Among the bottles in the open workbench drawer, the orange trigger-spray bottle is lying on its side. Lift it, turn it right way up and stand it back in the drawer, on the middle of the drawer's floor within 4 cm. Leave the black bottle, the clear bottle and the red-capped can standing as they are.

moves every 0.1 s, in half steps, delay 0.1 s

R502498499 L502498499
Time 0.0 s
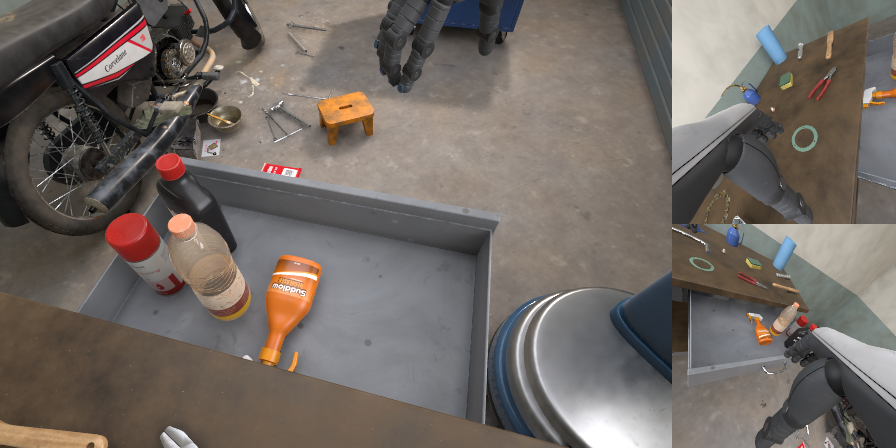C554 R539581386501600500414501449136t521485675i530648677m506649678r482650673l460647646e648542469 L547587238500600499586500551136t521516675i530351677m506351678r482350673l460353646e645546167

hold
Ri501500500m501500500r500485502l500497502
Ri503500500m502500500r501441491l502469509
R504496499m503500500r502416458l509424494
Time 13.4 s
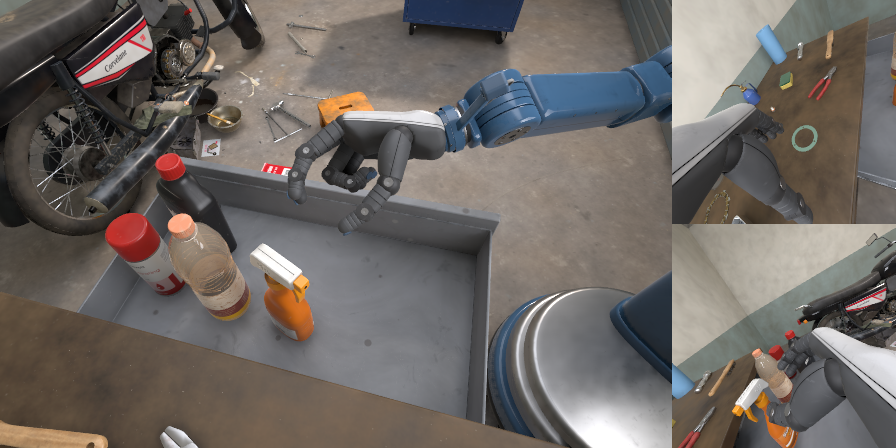C554 R492599332442540429421492561063t521524676i533609678m509609678r486557594l470555584e650604402 L547587238500600499586500551136t521516675i530351677m506351678r482350673l460353646e645547167

hold
hold
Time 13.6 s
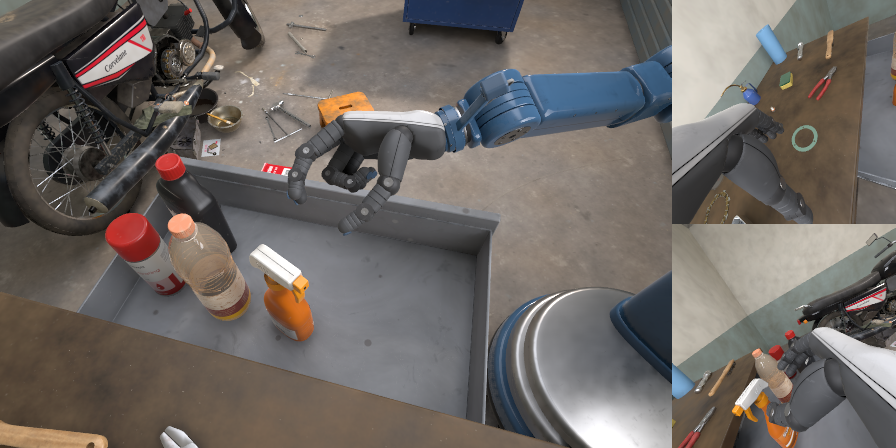C554 R491599332442540429421492561063t521524676i533609678m509609678r486557594l470555584e650604402 L547587238500600499586500551136t521516675i530351677m506351678r482350673l460353646e645547167

hold
hold
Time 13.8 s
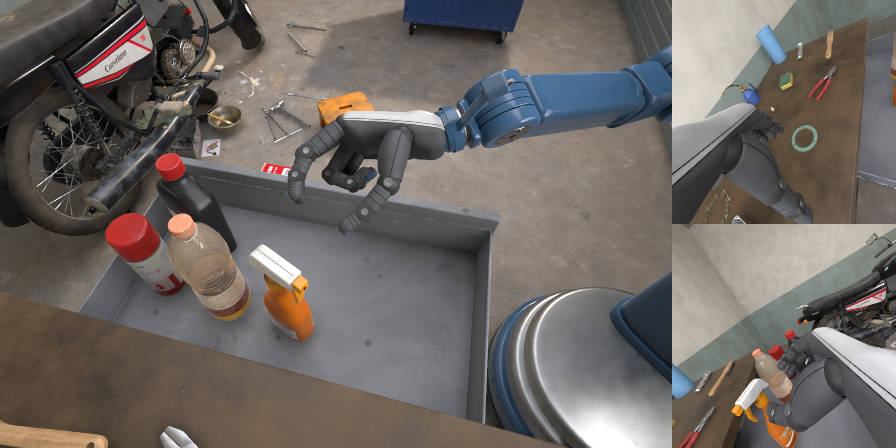C554 R491599332442540429421492561063t521524676i533609678m509609678r486557594l470555584e650604402 L547587238500600499586500551136t521516675i530351677m506351678r482350673l460353646e645547167

hold
hold
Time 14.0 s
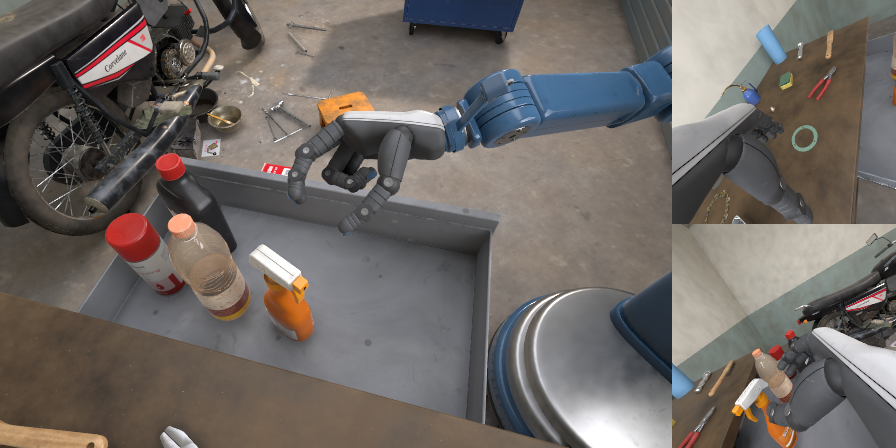C554 R491599332442540429421492561063t521524676i533609678m509609678r486557594l470555584e650604402 L547587238500600499586500551136t521516675i530351677m506351678r482350673l460353646e645547167

hold
hold
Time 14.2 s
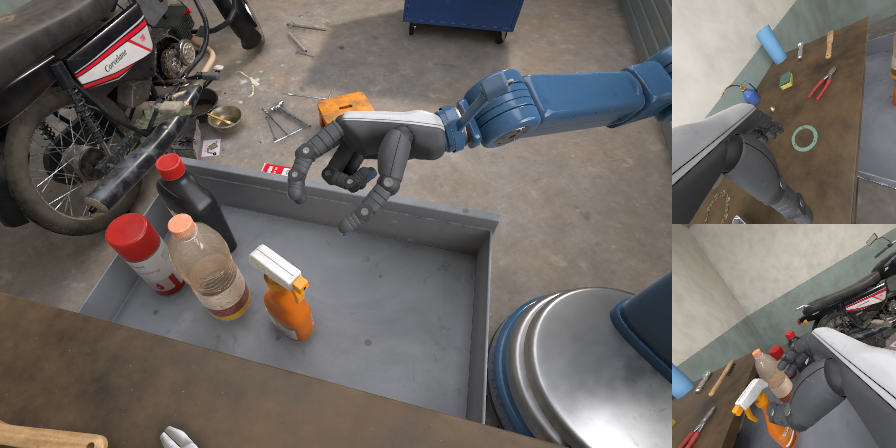C554 R491599332442540429421492561063t521524676i533609678m509609678r486557594l470555584e650604402 L547587238500600499586500551136t521516675i530351677m506351678r482350673l460353646e645547167

hold
hold
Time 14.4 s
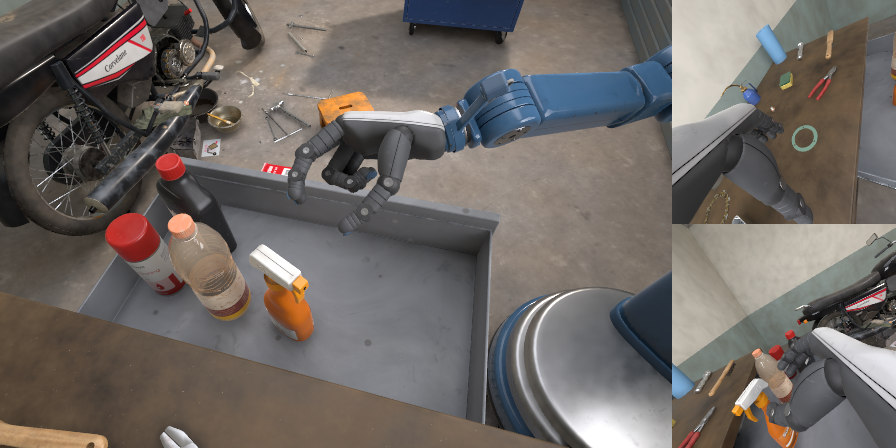C554 R491599332442540429421492561063t521524676i533609678m509609678r486557594l470555584e650604402 L547587238500600499586500551136t521516675i530351677m506351678r482350673l460353646e645547167

done
